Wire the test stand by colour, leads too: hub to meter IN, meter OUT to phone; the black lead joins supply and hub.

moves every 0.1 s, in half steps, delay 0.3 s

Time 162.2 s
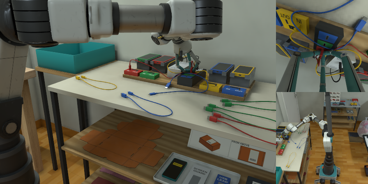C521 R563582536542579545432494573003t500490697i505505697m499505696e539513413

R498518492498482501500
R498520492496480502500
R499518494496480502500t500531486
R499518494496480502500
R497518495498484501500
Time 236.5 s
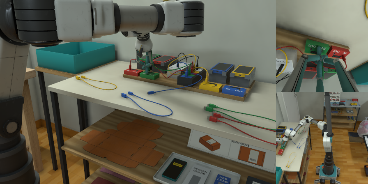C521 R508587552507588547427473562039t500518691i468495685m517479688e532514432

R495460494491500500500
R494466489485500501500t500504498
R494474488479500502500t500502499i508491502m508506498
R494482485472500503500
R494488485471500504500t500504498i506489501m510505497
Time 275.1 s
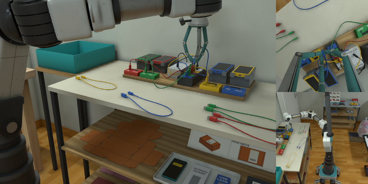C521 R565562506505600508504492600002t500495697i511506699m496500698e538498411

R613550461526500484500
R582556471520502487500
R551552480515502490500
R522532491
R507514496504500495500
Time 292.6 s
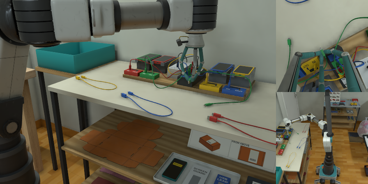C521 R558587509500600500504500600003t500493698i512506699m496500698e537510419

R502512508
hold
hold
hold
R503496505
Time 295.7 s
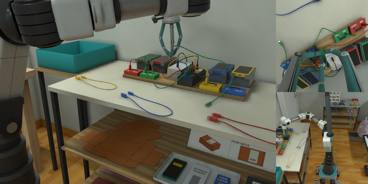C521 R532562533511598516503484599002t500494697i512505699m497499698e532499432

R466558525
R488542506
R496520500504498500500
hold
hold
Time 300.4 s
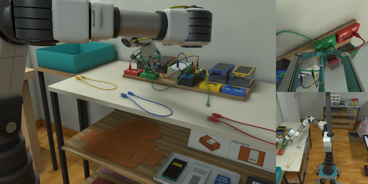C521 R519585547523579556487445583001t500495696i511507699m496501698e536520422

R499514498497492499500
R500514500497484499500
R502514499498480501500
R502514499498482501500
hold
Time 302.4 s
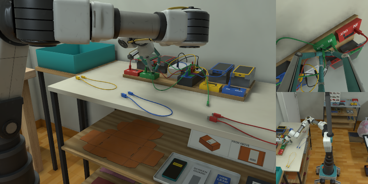C521 R519586546529579554496445583002t500496696i506511699m495499698e535520425

hold
hold
hold
hold
R497502499
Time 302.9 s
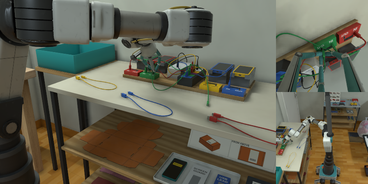C521 R519586546523579556487445583002t500496696i505511699m494499698e536520421

R497494499
R498480501
R498464501
R497450499e503472496
R497450499e503470496
R497466499
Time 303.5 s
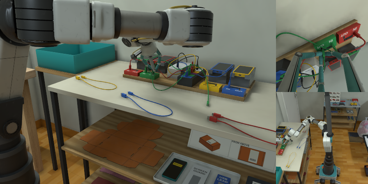C521 R519585546523580556487446583002t500496696i506511699m494498699e536519421

R497482499
hold
hold
hold
hold
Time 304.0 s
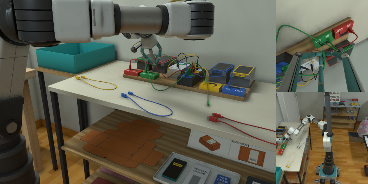C521 R519577546523580556487446583002t500496696i506511699m494498699e536514421

hold
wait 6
R491476496493500504500t500521491i471476482m534486481
R485458492484502508500t500517493i476478486m529488485
R469454484465506516500t500514495i480480489m526490488
R453474475447508523500t500512496i482482490m523492489
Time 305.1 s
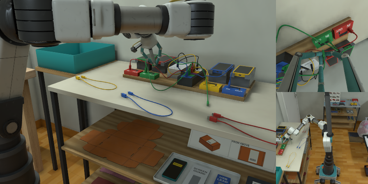C521 R519577546523580555487446583002t500496696i505511699m494498699e536514421

R440488471434510530500t500511496i484483491m521493490
R431498468430512530500t500510497i485484492m520494491
R423514470441510524500t500509497i486485492m519494492e446478591
R420534472456508519500i486486493m518495492
R423552477473504509500t500509497i486486493
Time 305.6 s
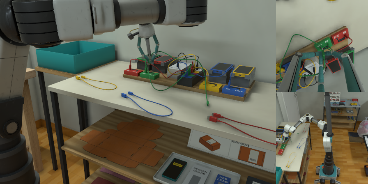C521 R512573541513594531497469595003t500495697i506510699m494498699e532505432

R426564480i487487493m517495493
R436566486
R447560489
R464548496
R478542498501500502500t500508497
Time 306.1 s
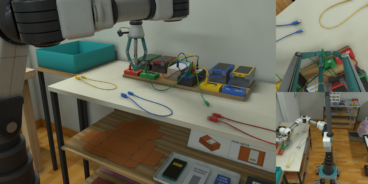C521 R493583534500600500504500600004t500494697i507510699m494498699e523506448

R495534503e500516500
R504532503
R506528503
R505526504
R503518501i487487494
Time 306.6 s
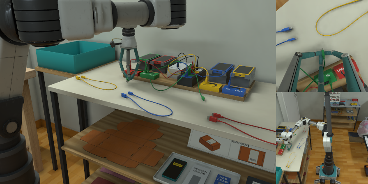C521 R488593533500600500504500600004t500494697i508509699m494498699e523511449

Ri488487494m516496493
Rt500503499i493490496m510500496
Rt500494501i503496499m498507499
R497498499t500487502i510500501m490511501
Rt500488502i510501501m488512501
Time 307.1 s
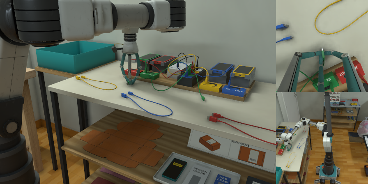C521 R489598534499600500504500600004t500493697i507510699m494498699e523513449

Rt500492501i508502501m489510501
Rt500498500i503501500m496503500
Ri500501500
R497494499i499500500m501498500
R497472499m501499500
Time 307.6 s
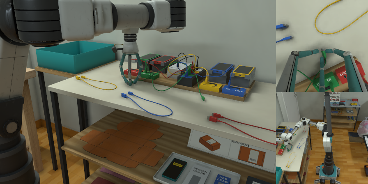C521 R489598534499600500504500600030t500479700i519510700m481512699e523513449

R497448499
R498436501
R497442499
R497462499
hold
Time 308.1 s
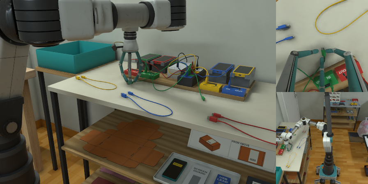C521 R489593534500600500504500600029t500479699i518510700m482510699e523510449

hold
hold
hold
hold
hold
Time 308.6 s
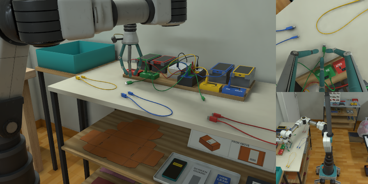C521 R489587534500600500504500600029t500479699i518510700m482510699e523508448

hold
hold
hold
hold
hold
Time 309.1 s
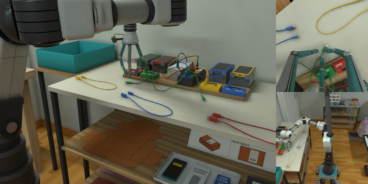C521 R489587534500600500504500600029t500479699i518510700m482510699e523508448

R500484518499494498500t500502500i498499500m502499500
R504474534499488498500t500504499i494497498m505497498e479484525
R505486536501488497500t500501500i499499500m501499500
R503510523502490499500
R500518509i502501501
hold
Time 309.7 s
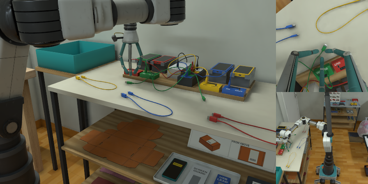C521 R490584538500600500500500600022t500482699i514508699m485509698e520506452

hold
hold
hold
hold
hold
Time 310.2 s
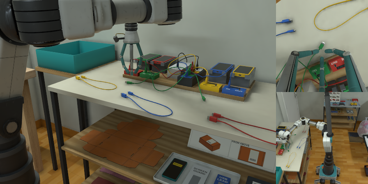C521 R490587540500600500497500600025t500481699i516509699m484509699e520507452

R487518500490498498500
R479540502481498499500
R477552503479498499500
R484546504486500498500
R491532500
R495520498497500499500
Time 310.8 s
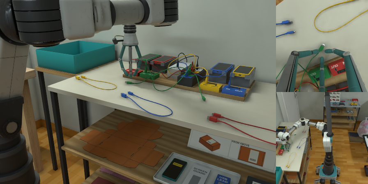C521 R488592540500600492496508600025t500481699i516509699m484509699e515510458

R498512496495500498500
R497508495490500498500
R497504490497500499500
R498504488507500501500
R501502484519500501500
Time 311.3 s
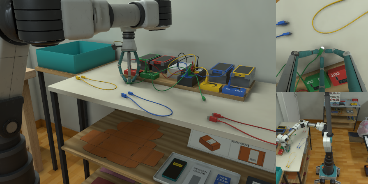C521 R487597539501599487496513599024t500481699i516509699m484509699e513513460

R500502482526500502500t500499500i498499500m502499500e551500446
R499500485521500501500t500503499i496497499m504498499
R499500485512500501500t500506499i493495498m507496498
R498498488t500507498i492495497m507496497
R497498490t500506499i493497498m506496498
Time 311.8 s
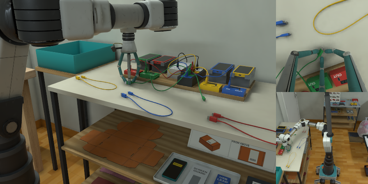C521 R487598537501600496496504600024t500480699i515509699m485509699e518513455

R498496492t500503500i498499500m502499500
R498496492i500499501
Rt500503499i500498500m502498500
Rt500504499i498497499m503497499
Rm503496499
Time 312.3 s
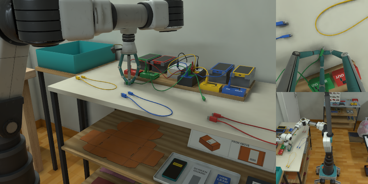C521 R488598535500600499496501600011t500486699i508505698m490506698e521513451

Rt500504499
Rm503496499
Rt500505499i497497499
hold
hold
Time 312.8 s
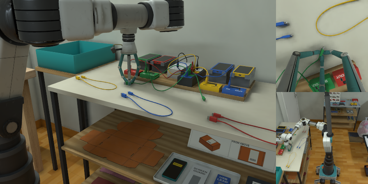C521 R488598535500600499496501600009t500486699i508504698m491506698e521512451

Rt500506498m504496498
Ri497497499m504495498
hold
R499478498500496500500t500510496i491493496m510492496
R501446497500492500500t500516494i484489493m517488493
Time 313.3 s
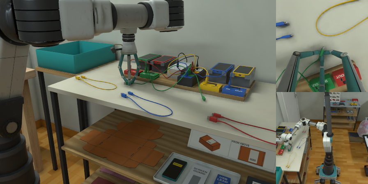C521 R488598535500600499496501600009t500487699i507504698m491505698e521512451

R512406496502482499500t500517494i484488492m518487492
R529378491502470499500t500517494m516487492e515444476
R555372485500460500500i487489493e519442467
R580382476498450501500m515487492e524448456
R606408469498446501500e530464446
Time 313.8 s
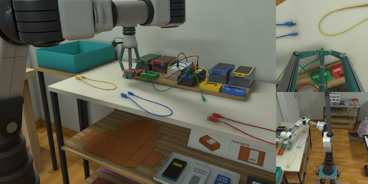C521 R490585534501600500486500599005t500487698i504503697m494505697e523506448

R624436465500446500500t500518493i488488493m514486492e533480442
R638458462500448500500e533496442
R642470462500448500500e529502444
R642484462500446500500t500517494i488487493m514486492e525508453
R638498462499446498500e521512458
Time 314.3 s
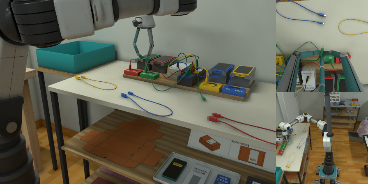C521 R513566527500600500449500586004t500487698i504503697m494504697e529499436

R612528468501450497500e517522468
R573566480501460497500e512536480
R534586491501470497500i489487494m513485493e507542492
R510582497499480498500
R499558498
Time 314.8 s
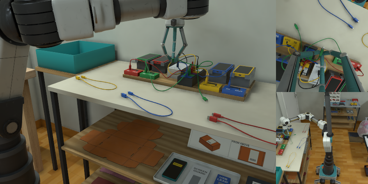C521 R541569519499600501421499561004t500487698i504503697m494504697e534502427

R495530498
R496508500502498499500
R497500499i490487494
hold
hold
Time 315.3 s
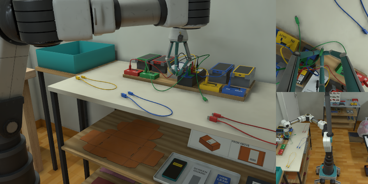C521 R542582519500600500416500554005t500487699i504503697m493504697e534507427

hold
hold
R496504500500512500500i491487494m512485493
R496512500500520500500
R496520500497522499500
R496526502497516499500
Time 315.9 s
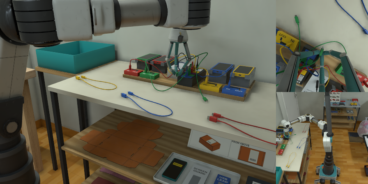C521 R542582519500600501416500555005t500486699i504502697m493503697e535507426

R496528502
R499530503500504500500i492487494
R502530504t500519493m510486494
R505528509
R504514507i483492492m516491493
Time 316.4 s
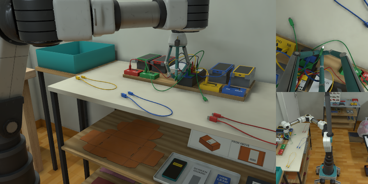C521 R542587520500600500423500564004t500486699i505502697m494503697e534509428

hold
hold
hold
R497500499
hold
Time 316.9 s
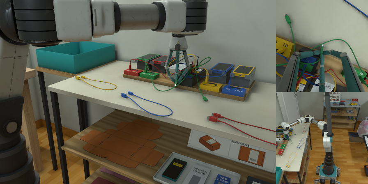C521 R543591521500600500423500564003t500488698i506504698m497503696e534512429

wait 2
Rt500519493i478487489m518489491
R496496497t500526489i470482483m526484486
R493480490t500528488i469482482m527483485
R489458483502500499500m527483484e509480482
R487428484t500524490i474483485m523485487e508466480
R490400489502498499500t500519493i481486490m517489492e503454485
R490374498504498498500
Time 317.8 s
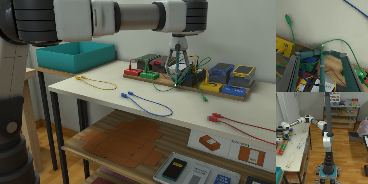C521 R543590520500600499423500564000t500489698i503504697m498503696e534511427

R484364508507496496500
R458392536513494491500
R427436568518490486500
R403482596521488484500e477494551
R395512607523488483500e472504560
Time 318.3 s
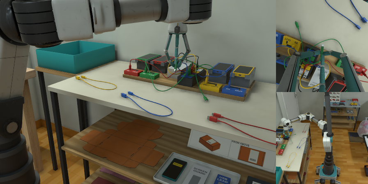C521 R541566520502600504422499563001t500489698i503505697m498503696e534500425

R400534598523490483500
R414550581522490486500
R442560553517492489500
R469558527512496494500
R489538508507498496500
